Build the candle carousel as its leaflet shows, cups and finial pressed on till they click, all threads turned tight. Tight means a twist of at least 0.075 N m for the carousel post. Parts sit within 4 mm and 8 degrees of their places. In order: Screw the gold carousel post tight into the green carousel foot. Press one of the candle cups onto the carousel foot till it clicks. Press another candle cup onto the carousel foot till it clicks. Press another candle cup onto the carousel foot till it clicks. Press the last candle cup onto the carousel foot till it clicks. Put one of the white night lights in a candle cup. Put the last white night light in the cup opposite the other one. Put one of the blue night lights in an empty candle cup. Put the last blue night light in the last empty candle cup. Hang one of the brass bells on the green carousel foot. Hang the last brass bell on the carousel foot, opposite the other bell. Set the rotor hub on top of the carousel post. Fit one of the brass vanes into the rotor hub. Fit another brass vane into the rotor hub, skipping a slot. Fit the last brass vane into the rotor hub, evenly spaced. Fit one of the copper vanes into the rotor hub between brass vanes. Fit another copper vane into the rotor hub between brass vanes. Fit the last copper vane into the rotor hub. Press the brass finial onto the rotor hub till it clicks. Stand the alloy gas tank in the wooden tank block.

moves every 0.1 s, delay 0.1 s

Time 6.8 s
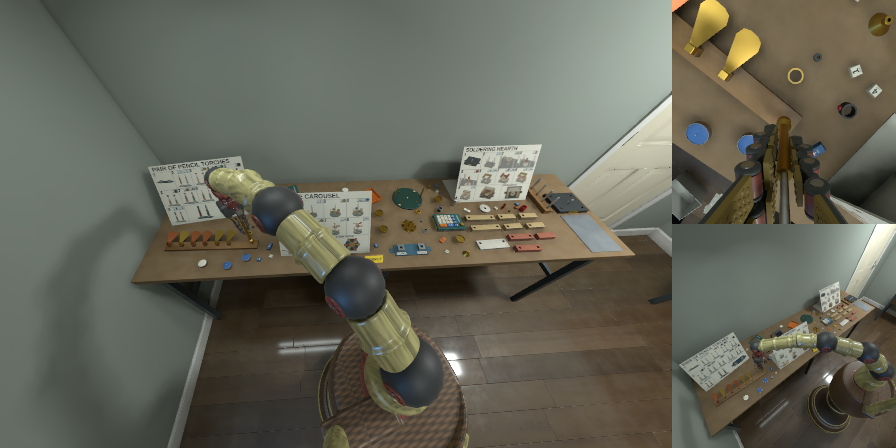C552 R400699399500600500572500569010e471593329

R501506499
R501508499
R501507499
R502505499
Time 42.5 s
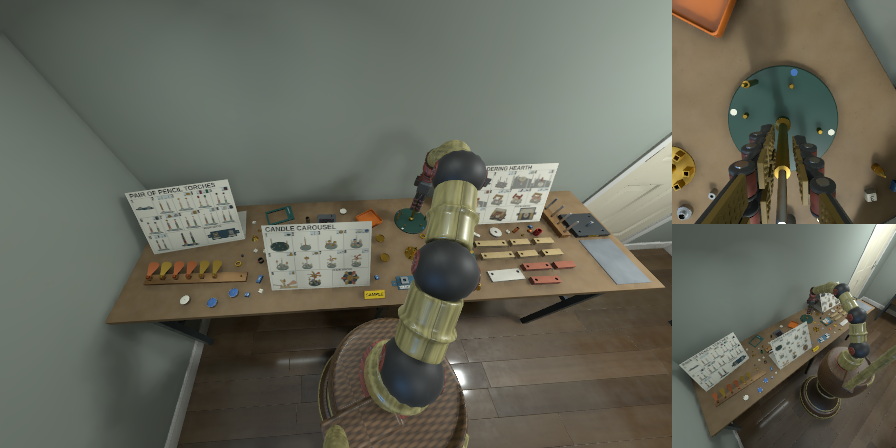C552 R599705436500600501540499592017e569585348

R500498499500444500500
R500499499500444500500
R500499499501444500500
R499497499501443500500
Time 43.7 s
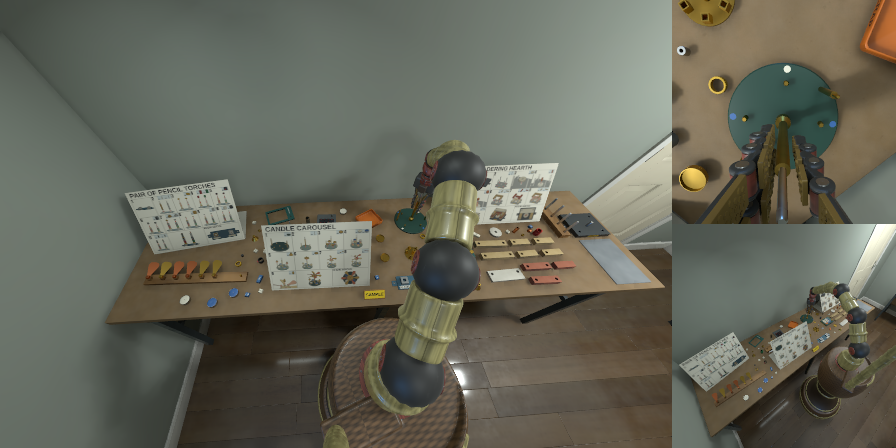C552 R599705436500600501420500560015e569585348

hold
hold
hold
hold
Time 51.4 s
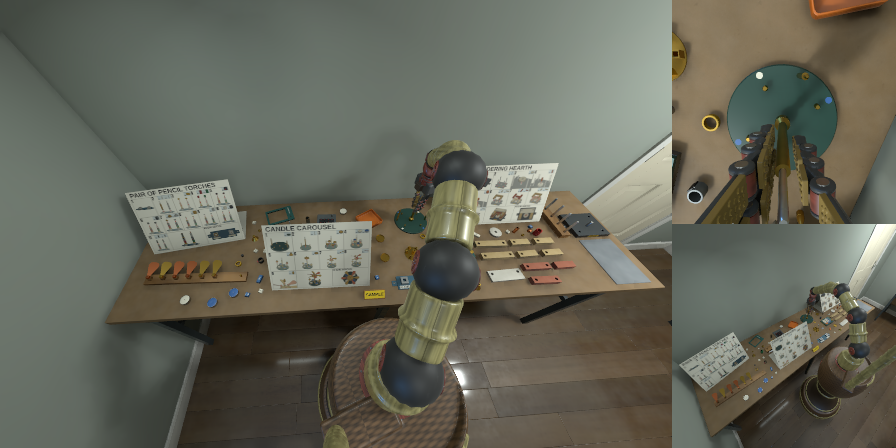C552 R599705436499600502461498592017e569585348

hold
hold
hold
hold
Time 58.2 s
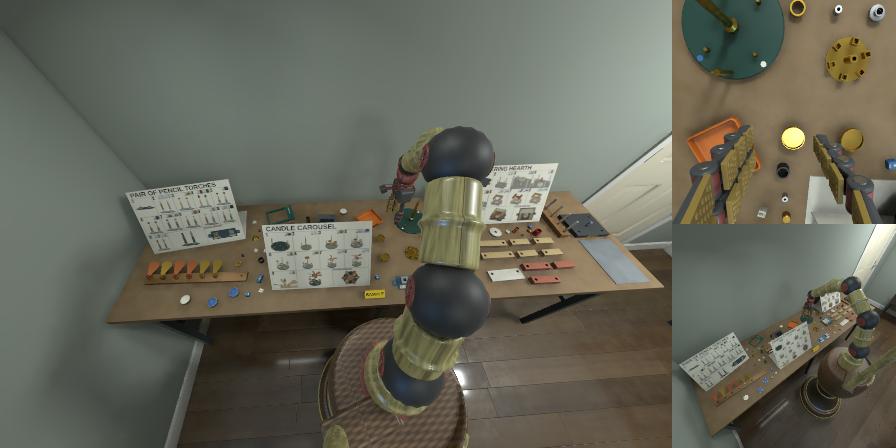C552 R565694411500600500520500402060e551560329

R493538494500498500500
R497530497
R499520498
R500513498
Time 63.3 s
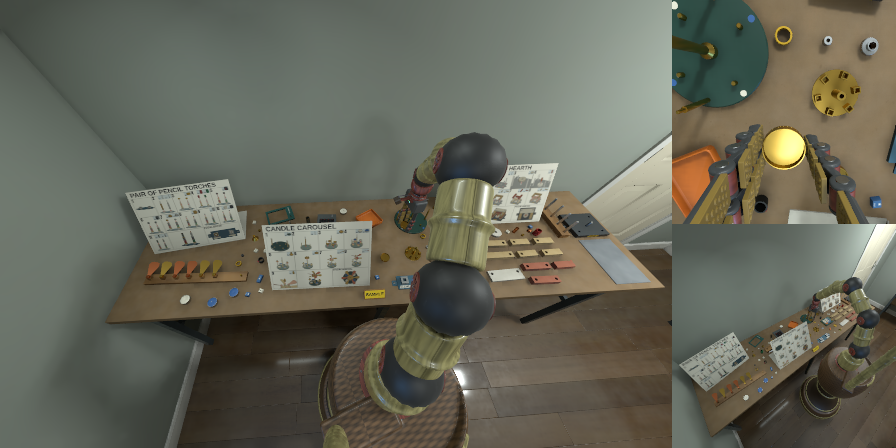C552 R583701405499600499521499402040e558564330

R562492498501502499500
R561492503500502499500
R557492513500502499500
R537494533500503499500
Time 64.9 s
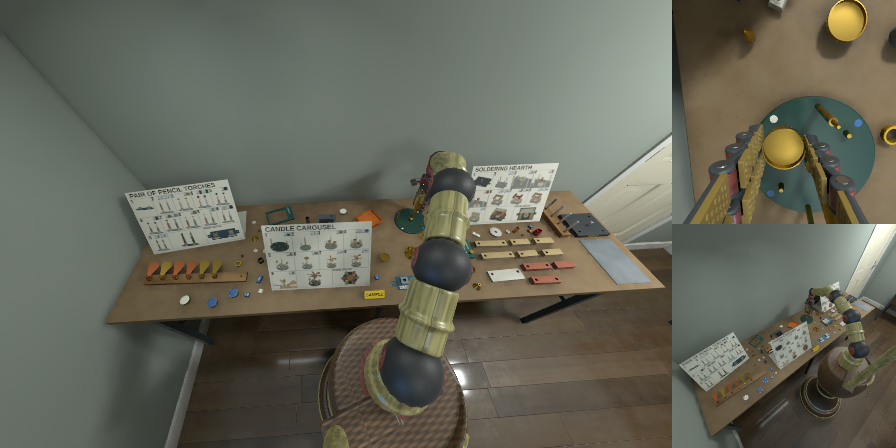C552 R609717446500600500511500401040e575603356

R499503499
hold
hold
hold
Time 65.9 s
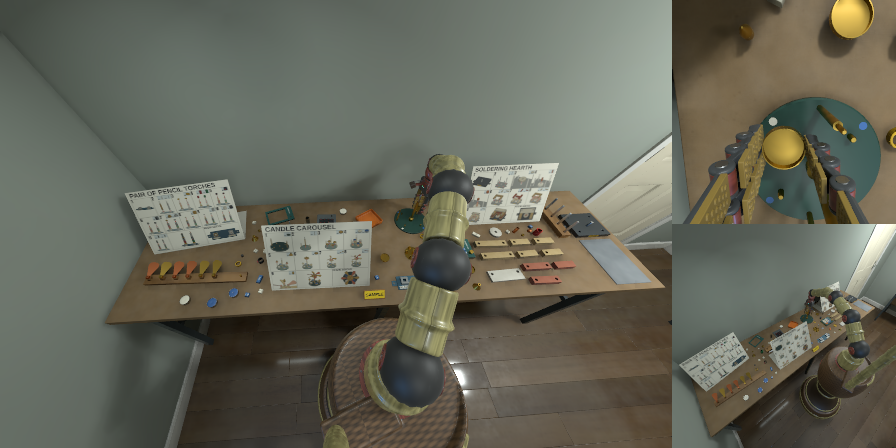C552 R609720446500600500511500401040e575605357

R500499499501500499500
hold
R499498498
hold
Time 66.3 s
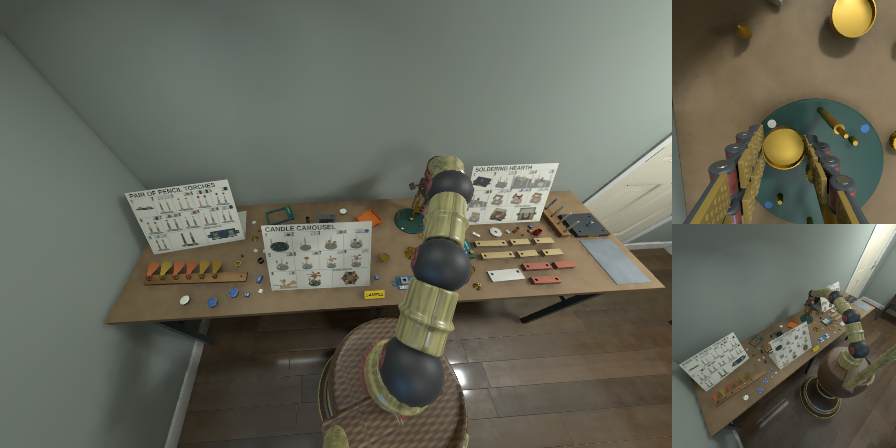C552 R609722445500600501511500401040e575605357

hold
hold
R499498499
R499500499
R499502498
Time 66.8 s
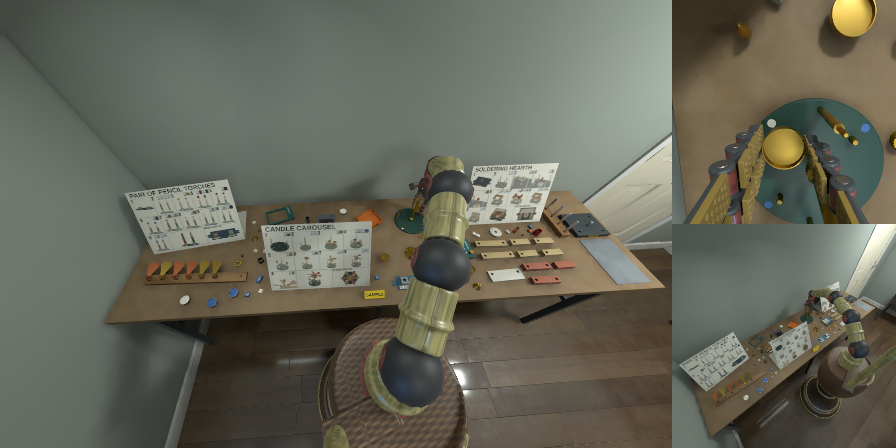C552 R609722445500600500511500401040e575605357

R500503498
R500503498
R499504498
R499503498
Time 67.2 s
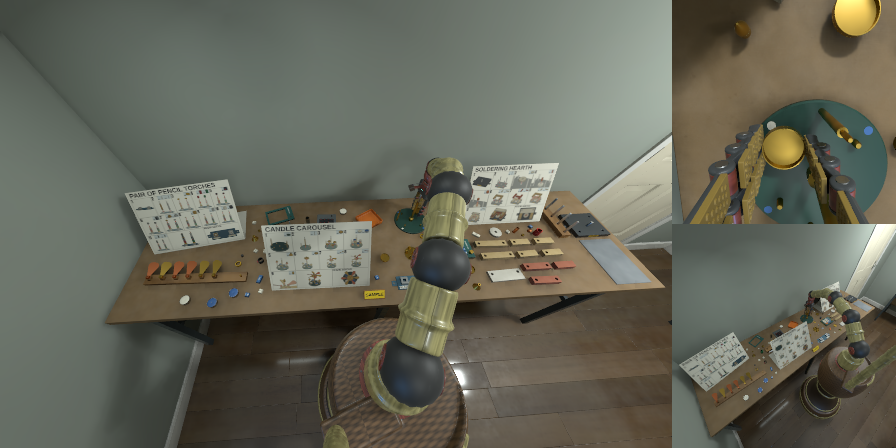C552 R609724445500600501511501401040e575607357

R499503498
R499503498
R499503498
R499506498
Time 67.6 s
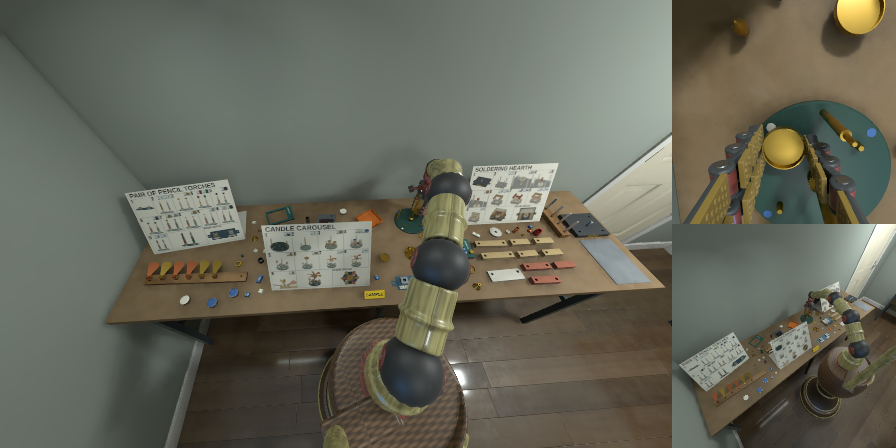C552 R609725446501600501511501401040e575608358

R499508498
R499510498
R499512498
R499513498
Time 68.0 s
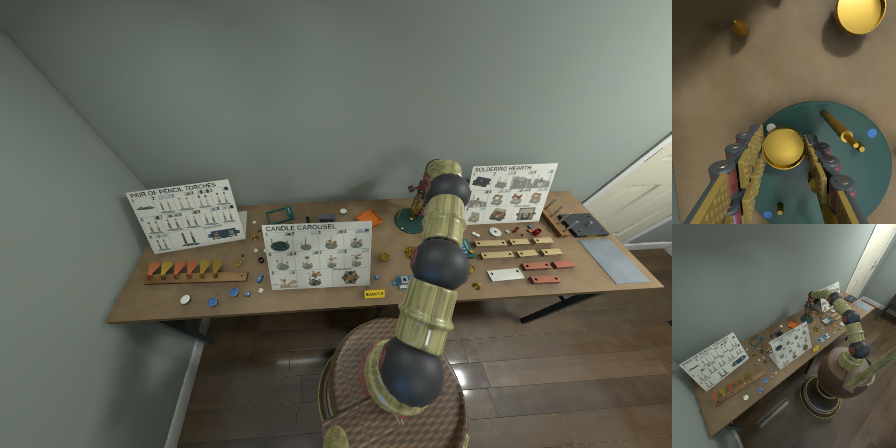C552 R610726447500600500511500401040e576609359

R500499499
R499498498
hold
hold
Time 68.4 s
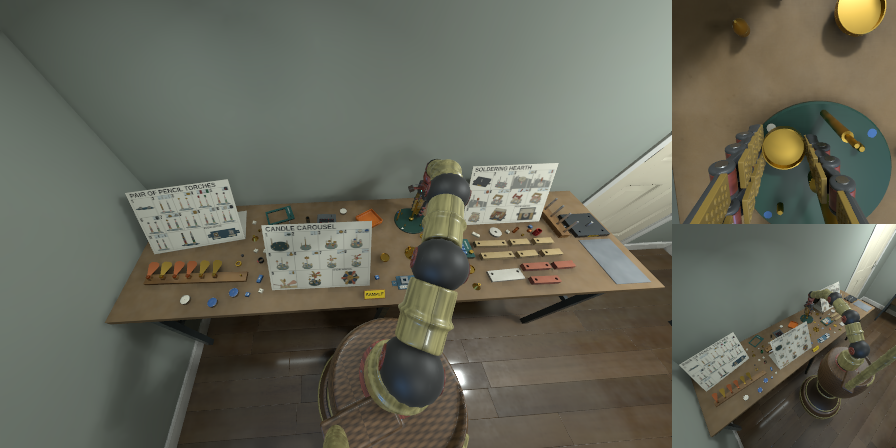C552 R609726446500600500512500401040e575609358

hold
hold
R499499498500500500512
hold
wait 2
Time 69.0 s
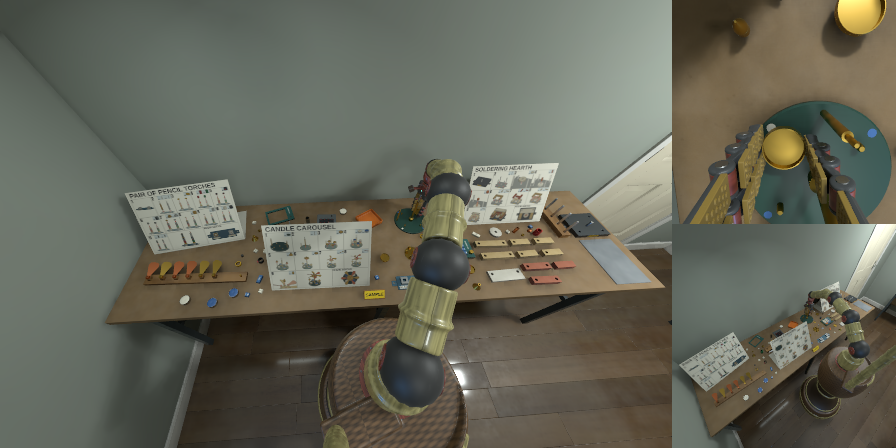C552 R609726446500600500512500401040e575608358

hold
hold
R499496498
R499490498
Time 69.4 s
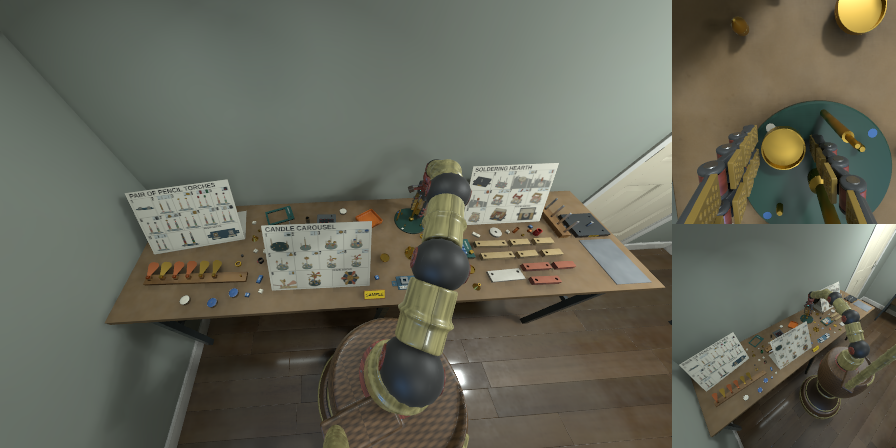C552 R609726445500600500512500401052e575608358

R500481499
R500464499
R500450498500500500507
R506444488500498500500
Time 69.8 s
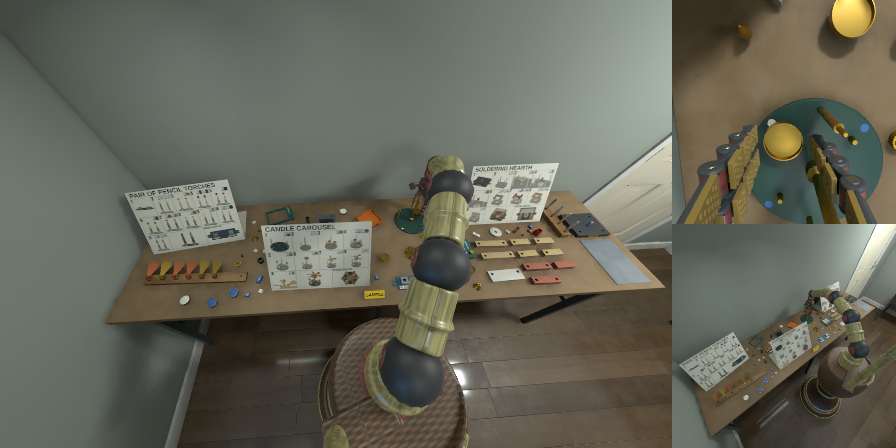C552 R609719445500600500512500401052e574604356

R514449475500495500500
R523467459500492501500
R530486448499489501500
R534501442498487501500
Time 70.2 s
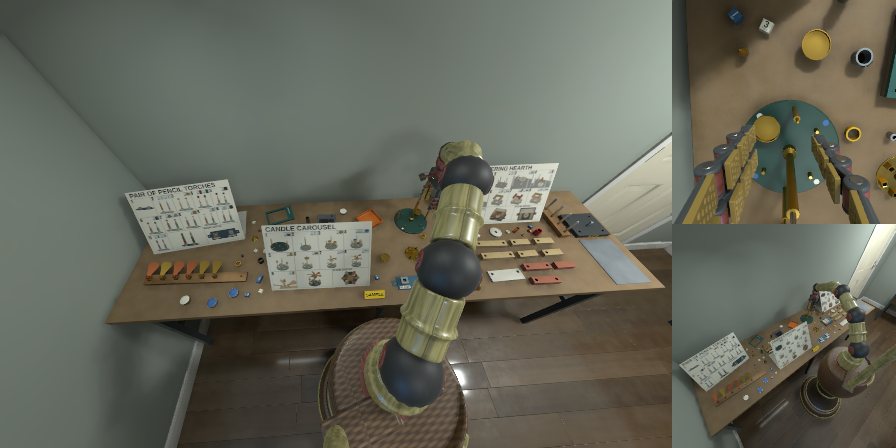C552 R614700437501600501518501402059e576587347

R534504443499486500500
R533504443500487500500
R532503442500487500500
R533502441499487500500
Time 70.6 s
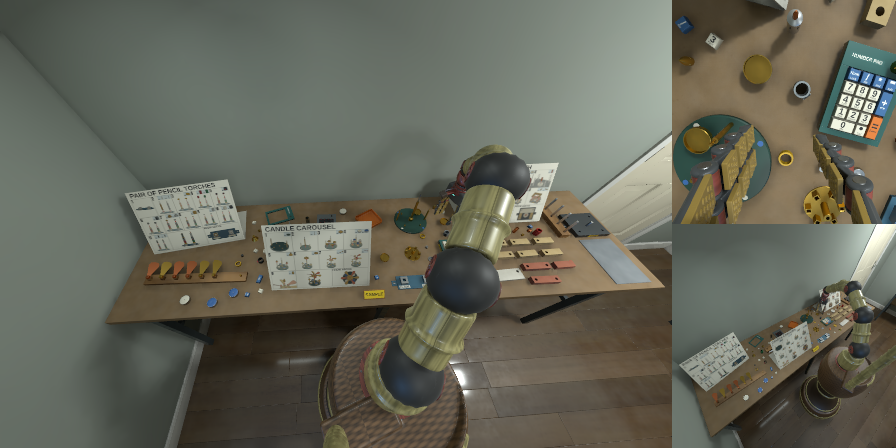C552 R628702413500600501536501407059e582577335

R533503442499487499500
R534504443499487499500
R533504443499487500500
R530505447499488500500
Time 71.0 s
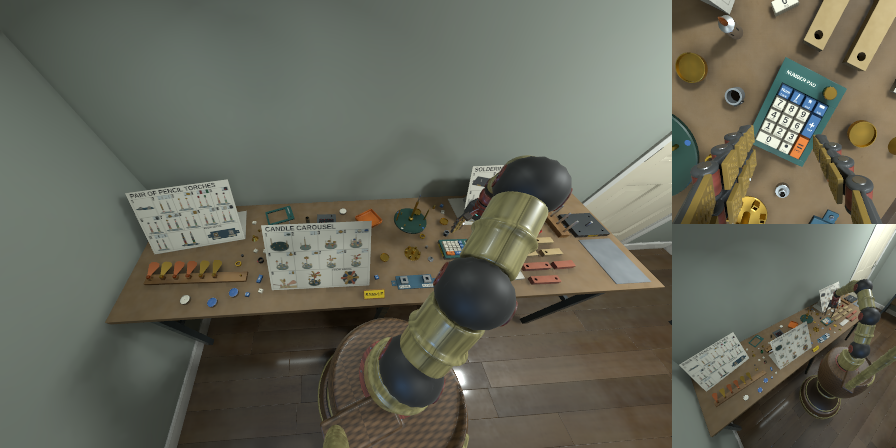C552 R642703390500600501554501416059e589572324

R526506454499490500500
R518511467499492499500
R511516479499494499500
R505515490499496499500
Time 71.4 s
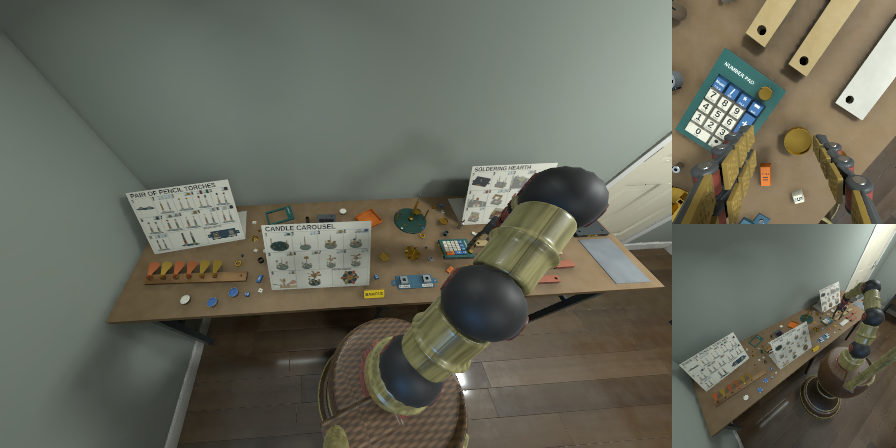C552 R653707372499600501566501425059e595571316

R502511496500498500500
R499507498500499500500
R499504498
R499501499
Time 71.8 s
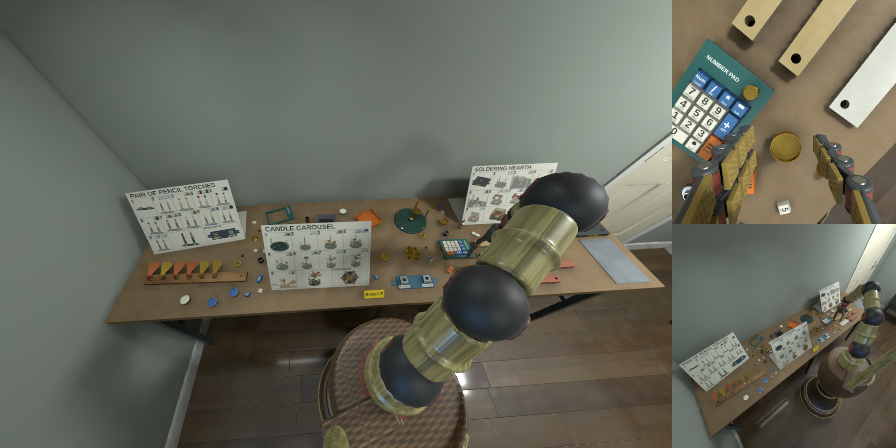C552 R654713369499600500569500427059e597574316

hold
hold
R496502495
R492506491
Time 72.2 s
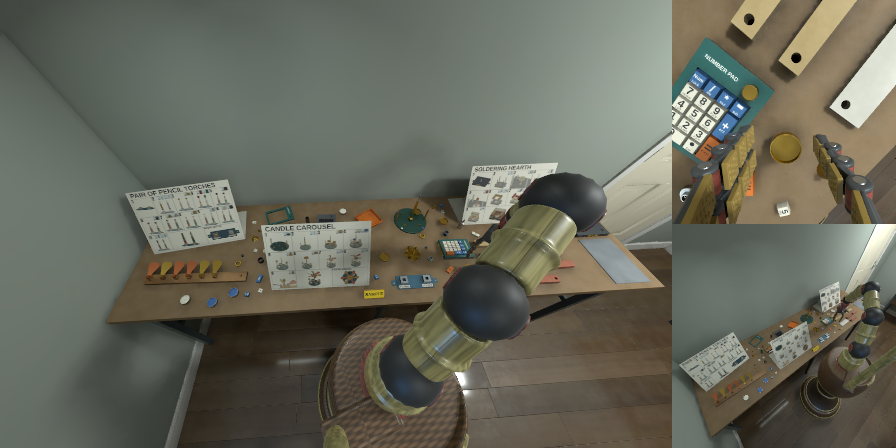C552 R654714369500600500569500427059e597574317

R489511487501499500500
R489513488
R492514490
R496512496
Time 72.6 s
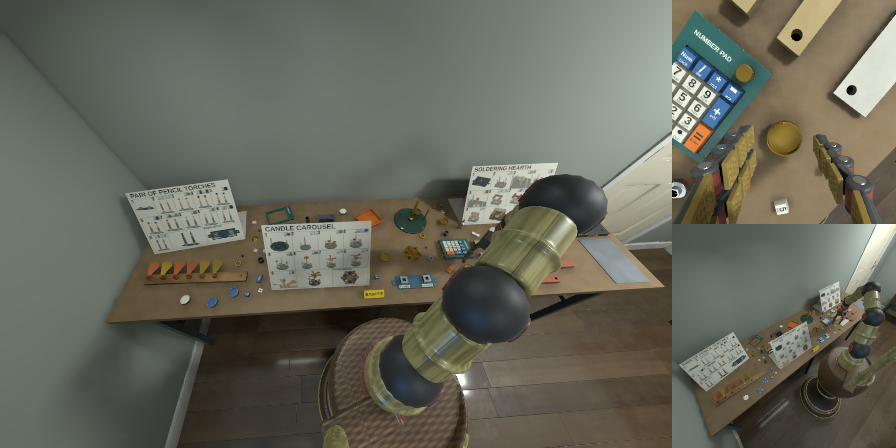C552 R650719365500600501569501428059e597574316

R499508498
R499504499
R500500499
hold
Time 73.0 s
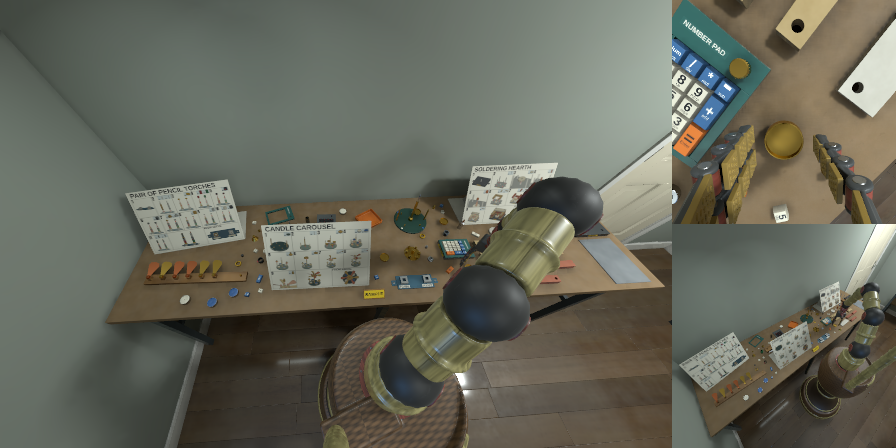C552 R650723364500600500569501428059e598576316

hold
R499502499500500499500
R499507499
R499509499
R500508499
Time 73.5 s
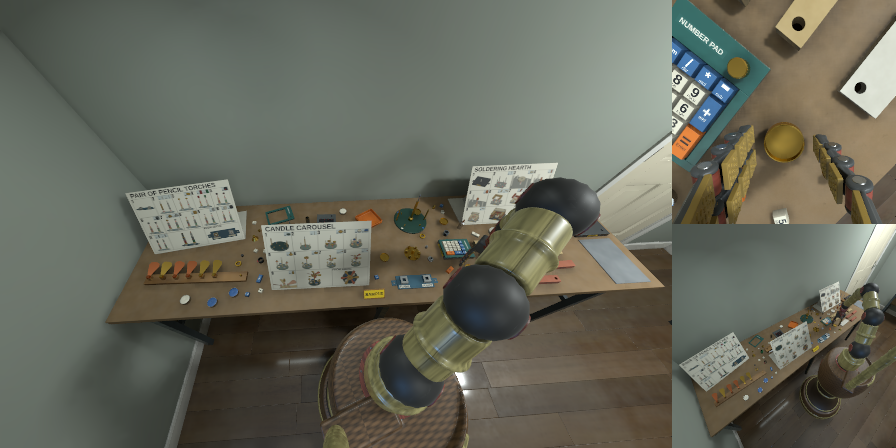C552 R650725364500600500569500428059e598577317

R500506499500500500500
R499503498500500500460
R499500499500500500460
R499498499500500500460
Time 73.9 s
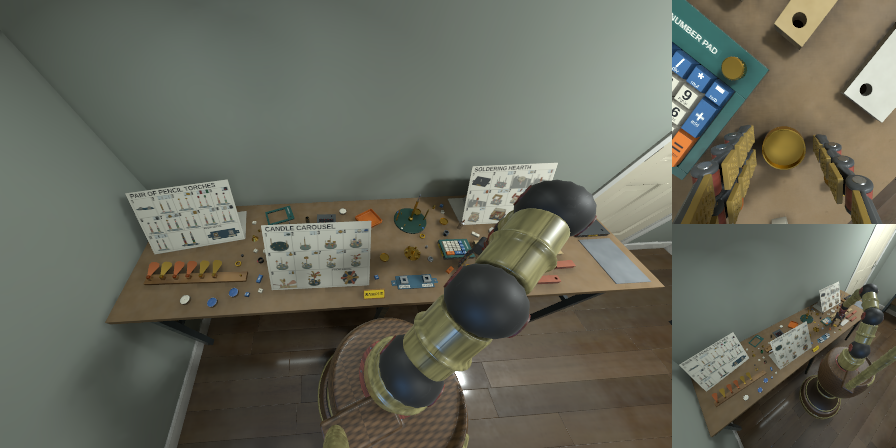C552 R650728364500600500569500428059e599580318

hold
R500498499500500500460
R500498499500500500460
R500498499500500500460
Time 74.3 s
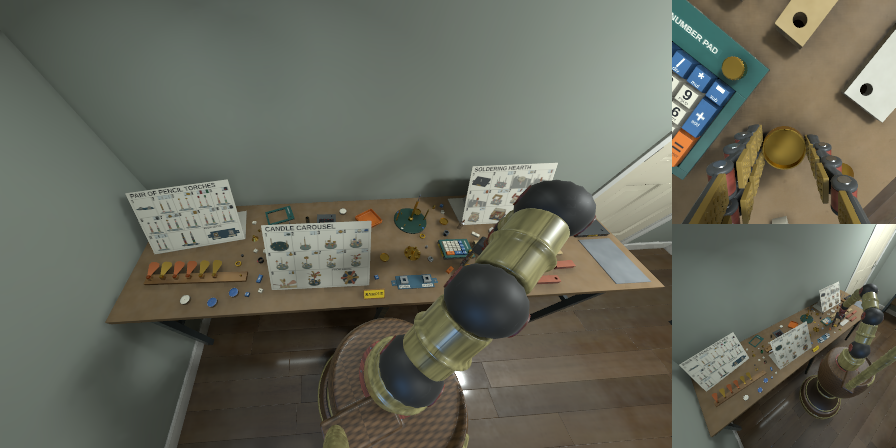C552 R650728364500600500569500428041e599580318

R499498499500500500490
R499498498500500500490
R499498498500500500490
R500497499
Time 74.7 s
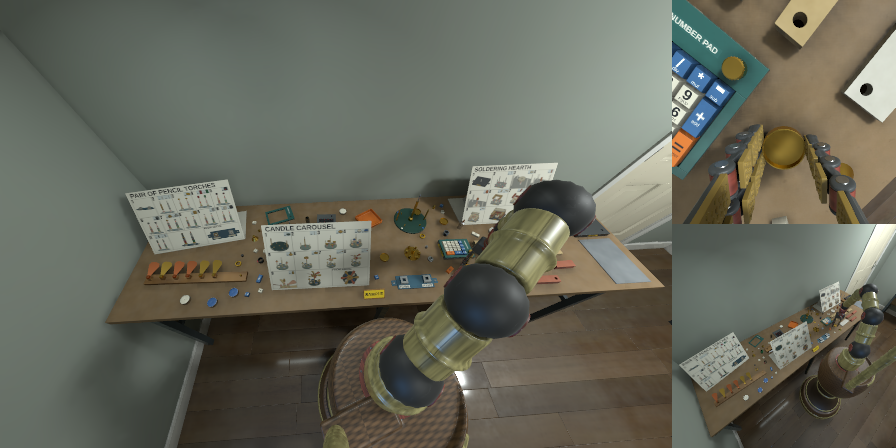C552 R650728364500600499569500428040e599580318

R500490499
R500480499
R499463499
R499450499
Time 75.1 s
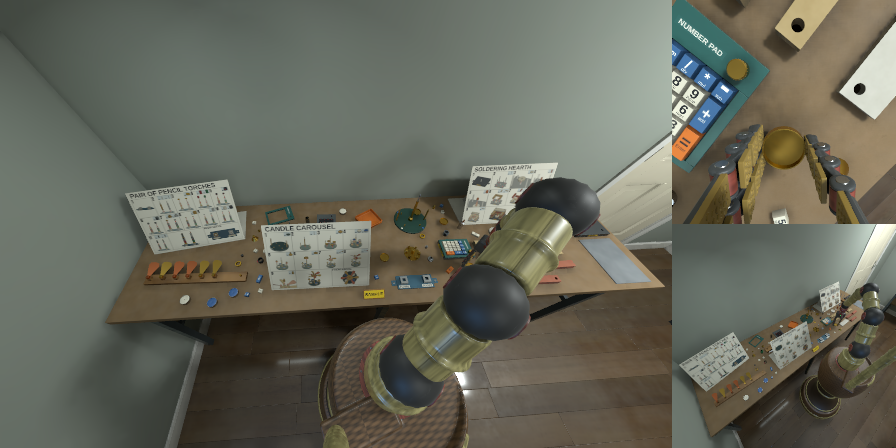C552 R650723364500600500569500428040e598577317

R498440502
R494439507500500500500
R484447521500496500500
R474458534499492500500
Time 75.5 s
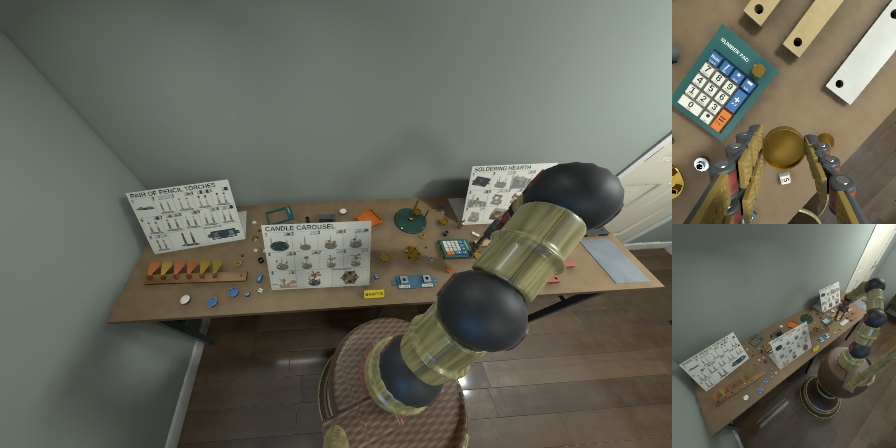C552 R648700367501600500570500428040e590565312

R466470544499490501500
R463476548500489501500
R463480548501489501500
R463480547501490500500
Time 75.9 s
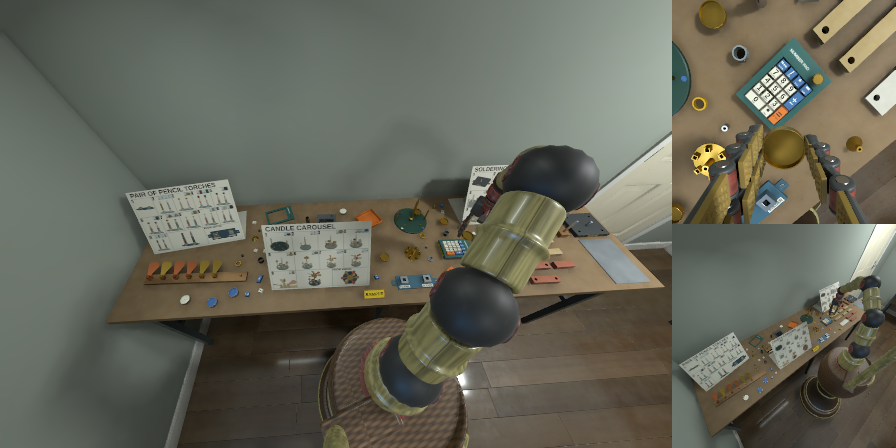C552 R635688385501600499580499440040e582561316

R463480547501490500500
R462480548501489501500
R462480548500489501500
R463480548500490500500
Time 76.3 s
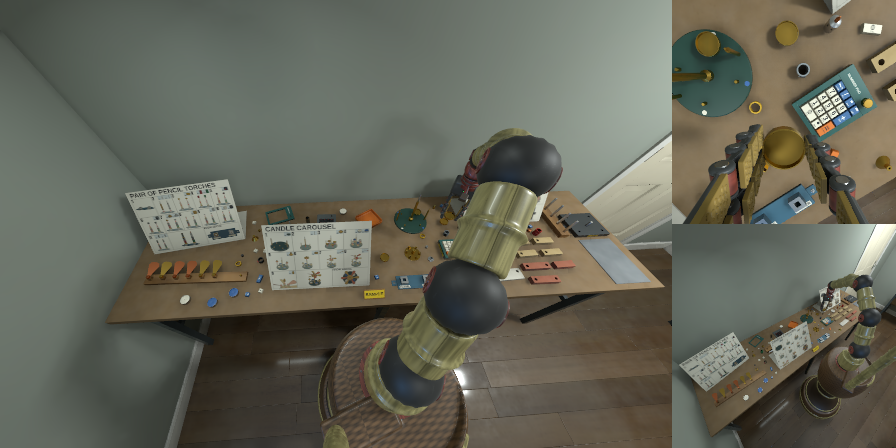C552 R619680406501600499588499452040e575561324

R463480548501490500500
R463480548501489501500
R462480548501489501500
R463484547501489500500
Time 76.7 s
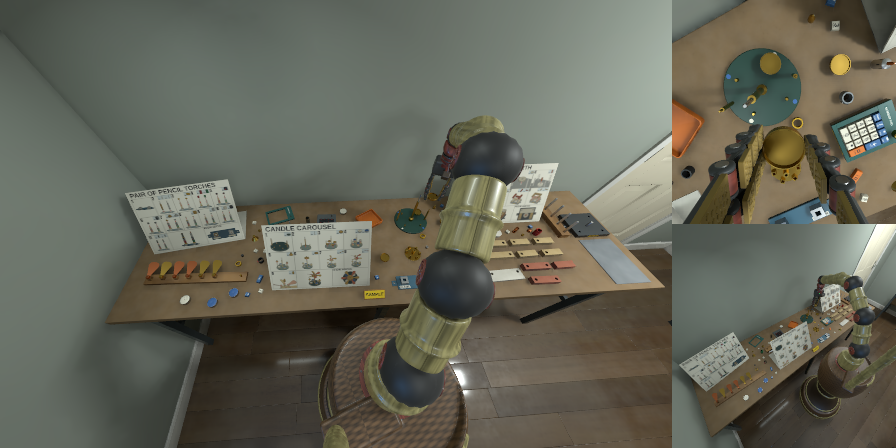C552 R604673426501600499594499466040e568566334

R465498544501489500500
R469516539501488500500
R480538525501490501500
R491554510501492501500
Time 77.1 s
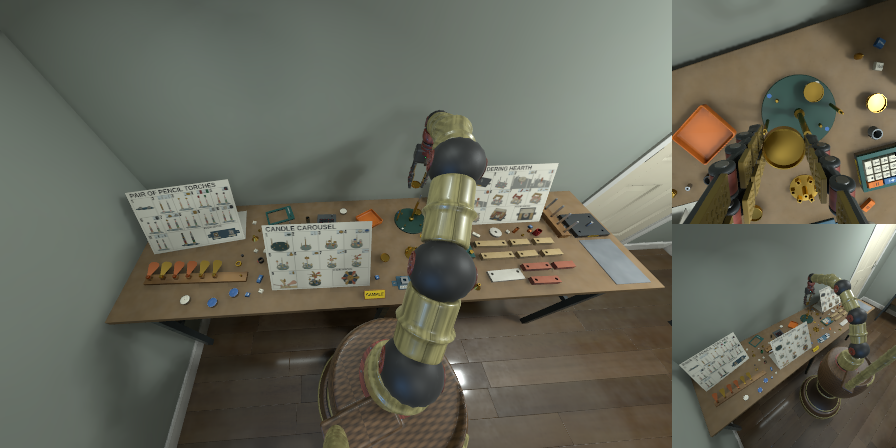C552 R591675444501600499598499483040e563576346

R498562500501493501500
R500561497501494500500
R500555497501495500500
R499548497501495500500
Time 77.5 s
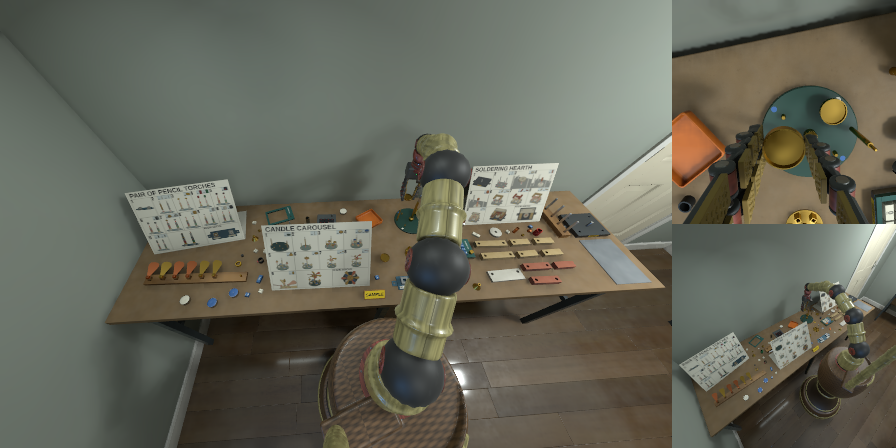C552 R589700446500600499600500492040e563588352

R500536497501496499500
R500526496501497499500
R500516497
R500510498
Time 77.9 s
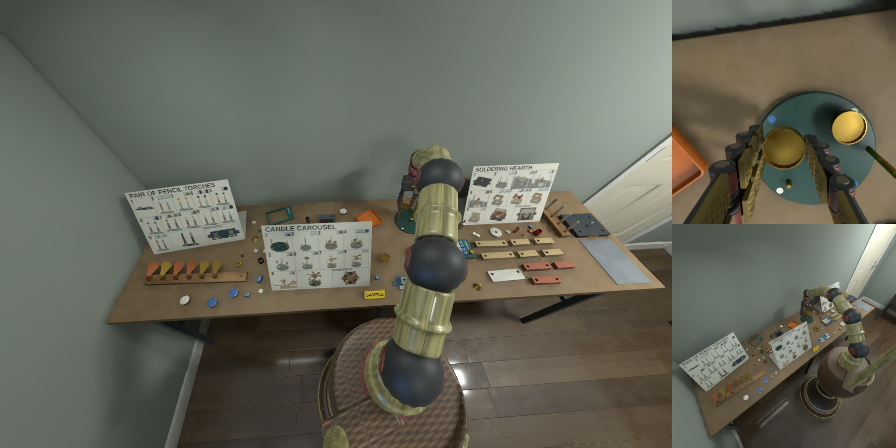C552 R589715445501600499600499497040e564596355

R500505499
R500503498500499500500
hold
hold
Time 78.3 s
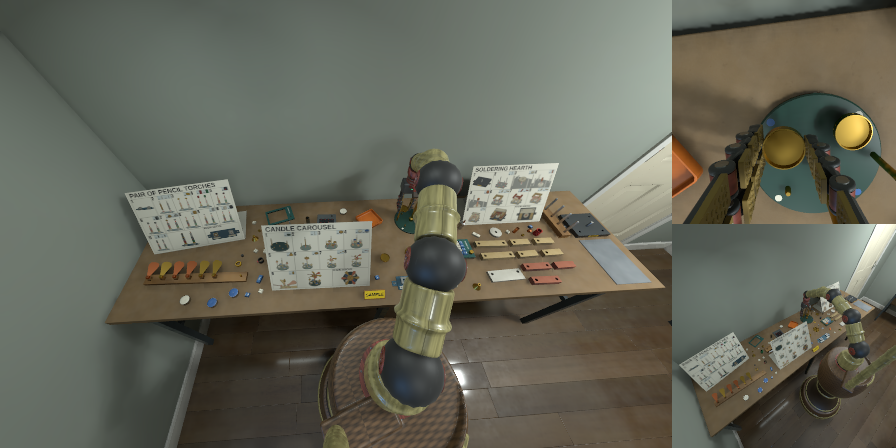C552 R590718445501600500600499498040e564598356

hold
R499502499501500500500
R498506499
R498507499501500501500
R499503499
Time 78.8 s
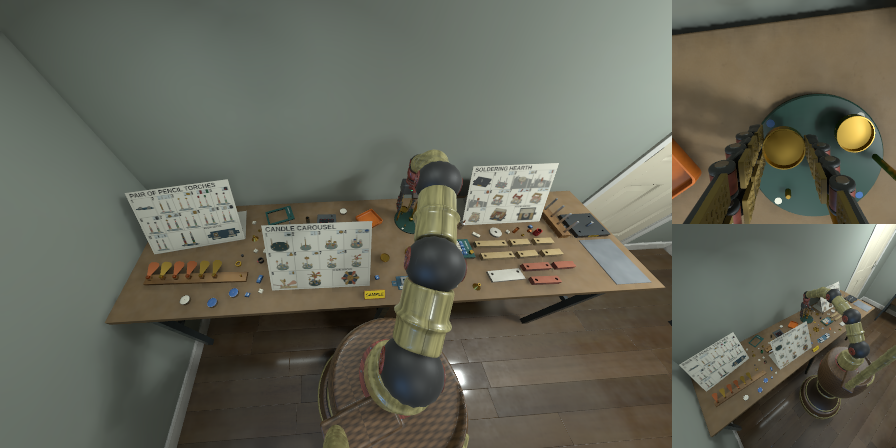C552 R590720445501600500600499498040e565599357

R499500498
hold
hold
hold
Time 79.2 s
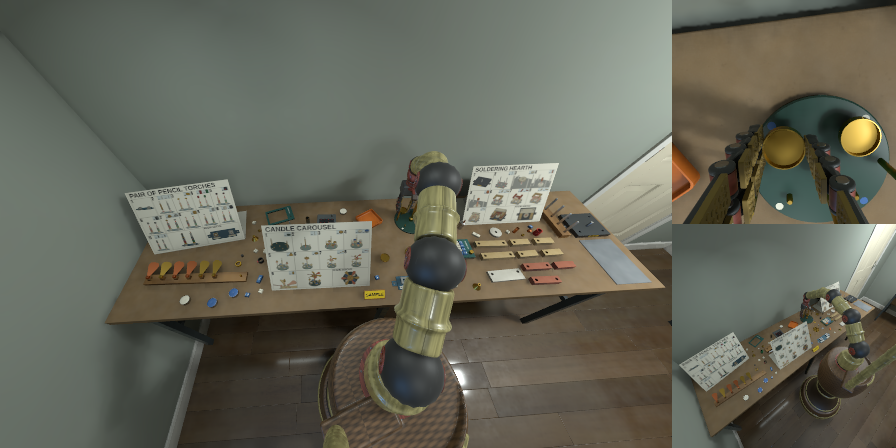C552 R589721445500600501600500498040e565599357

R500498499
hold
R500499499
R500501498500500499500
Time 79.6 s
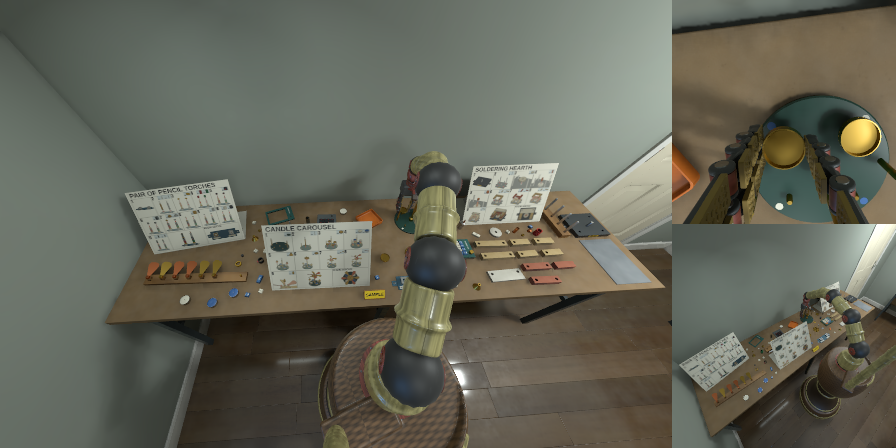C552 R589721445500600501600500498040e565599357

R500502498
R499503499
R499503499
R499503499
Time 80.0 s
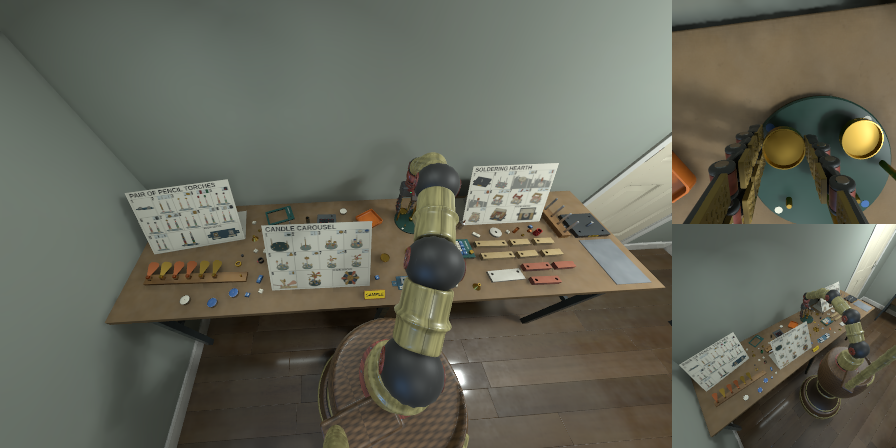C552 R589723446501600500600499498040e565600357

R500502499
R500502498
R500503499
R499504499
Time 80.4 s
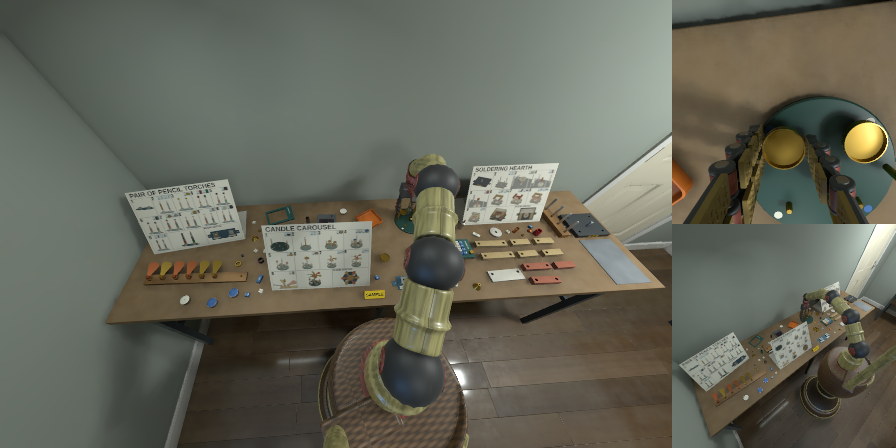C552 R589725446501600501600500498040e565602358

R499506499
R499508499
R499511499
R499513498
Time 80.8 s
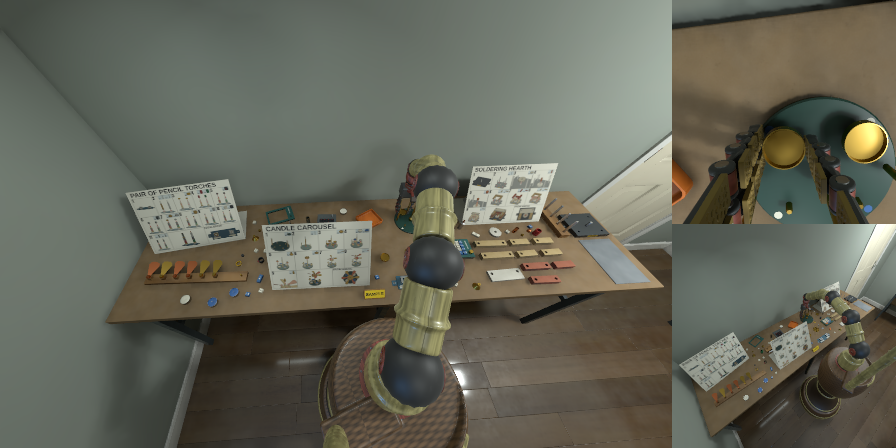C552 R590725447501600500600499498040e565603360

R500499500
R500498499
hold
hold
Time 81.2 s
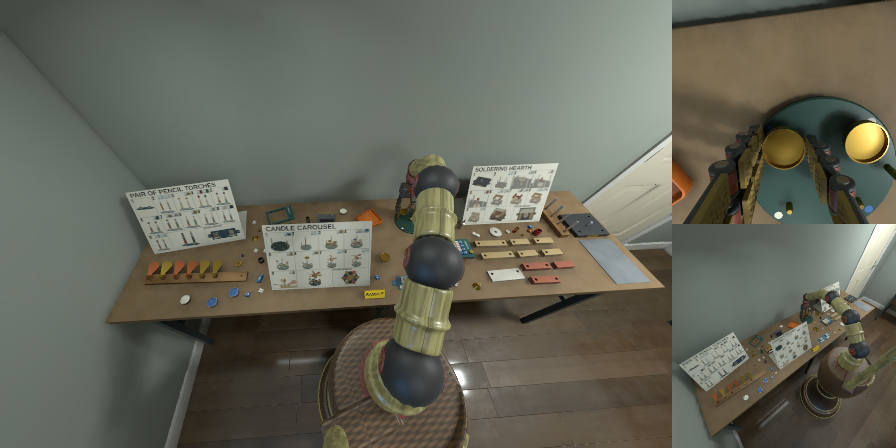C552 R590725446500600500600500498040e565603359

hold
hold
R499497498
hold
R499497498500500500500
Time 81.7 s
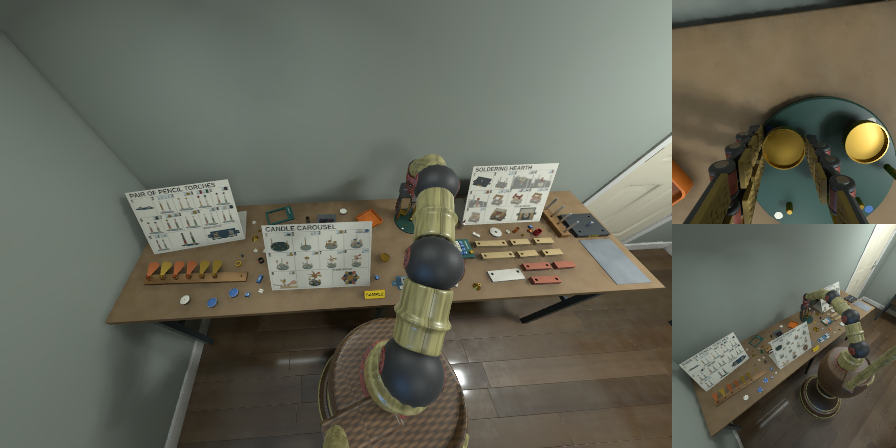C552 R589725445500600500600500498040e565602358

hold
hold
R500498498500500500512
hold
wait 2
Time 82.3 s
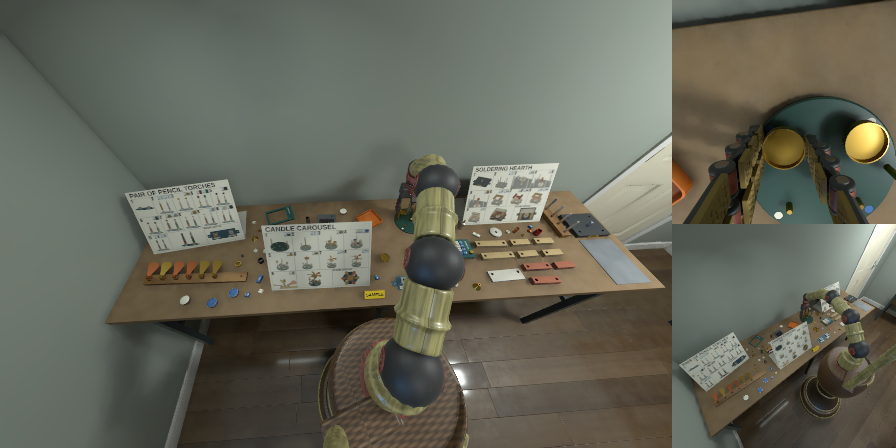C552 R589725445500600500600500498041e565602358

R498497498
hold
R499493499
R500486500501500500500
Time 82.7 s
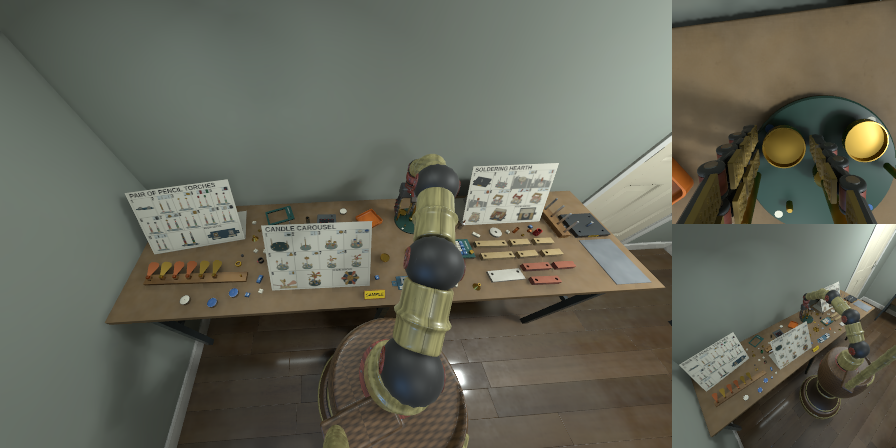C552 R589725445500600500600500498052e565602358

R500470500
R500454499
R491445496500499500507
R475447493500498500500
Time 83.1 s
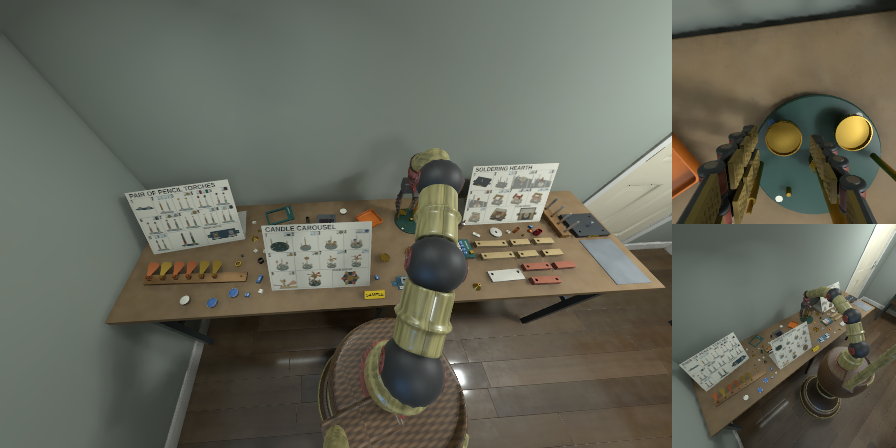C552 R589715445500600501600500498052e564595355

R458461488499497500500
R445482483499495500500
R445499470499494500500
R456505455499493500500
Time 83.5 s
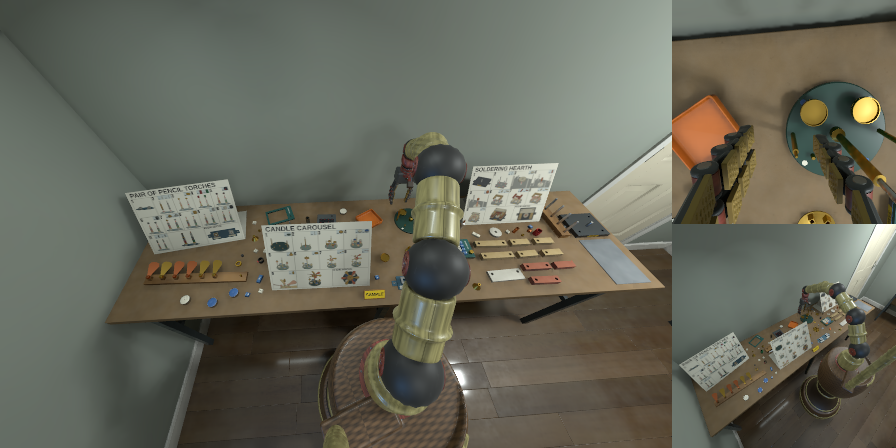C552 R574699442500600501600499503059e556581349

R472504442500493501500
R484503434500494501500
R490503432499495501500
R490505433499494501500
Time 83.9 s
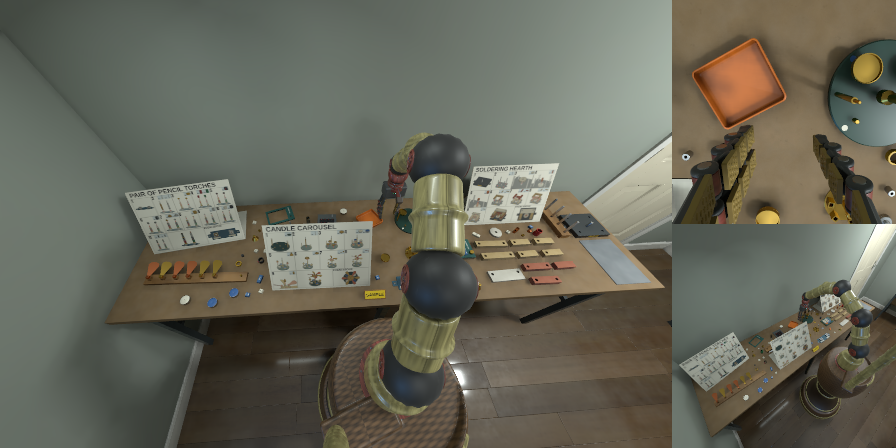C552 R561702420501600502599499512059e550568336

R490507437499494500500
R491507443499495500500
R493509455499496500500
R496514470499497500500
